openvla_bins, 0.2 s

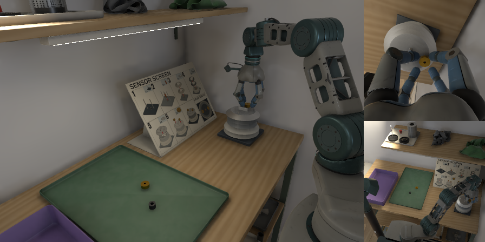R 280 -83 1019, 3 89 45, 91 -21 36, 37, tips 0 -28 157, 28 0 157, 0 28 157, -28 0 157. Base. Camera 532, -3 -89 -45

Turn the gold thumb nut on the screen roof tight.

128 131 130 126 62 95 60 128 128 128 128 128 128 128 128 128 128 128 128 128 128 128
